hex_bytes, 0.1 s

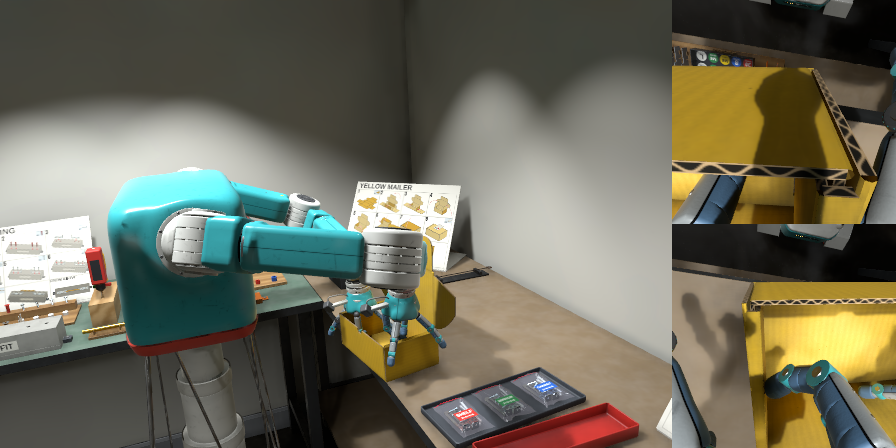R 96 569 1069, -6 99 11, 31 -9 95, 126, tips 0 -94 109, -10 0 108, 0 46 125, -94 0 109. L 20 630 1229, 4 100 -4, -95 5 32, 126, tips 0 90 113, -5 0 111, 0 -100 105, -94 0 110. Base. Camera 1461, -2 26 97, 100 8 0

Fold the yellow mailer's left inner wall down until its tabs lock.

8008008008008008000008008008008008008008008008008008008008008008008008008000008008008007EF8007F6800800800800800800800800800
